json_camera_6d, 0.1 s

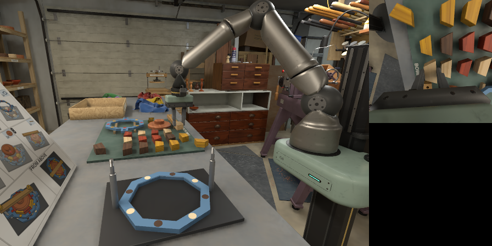R -25 -1 845, -2 96 27, -96 6 -28, 29. Base. Camera 293, 1 -96 -27
{"arm": {"position": [-0.025, -0.001, 0.845], "rotation": [0.284, 0.263, -0.922, -0.959, 0.061, -0.278], "gripper": 0.029}, "base": [0.000, 0.000, 0.000]}

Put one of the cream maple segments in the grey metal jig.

{"arm": {"position": [-0.039, -0.012, 0.799], "rotation": [0.335, 0.258, -0.906, -0.942, 0.076, -0.327], "gripper": 0.018}, "base": [0.000, 0.000, 0.000]}
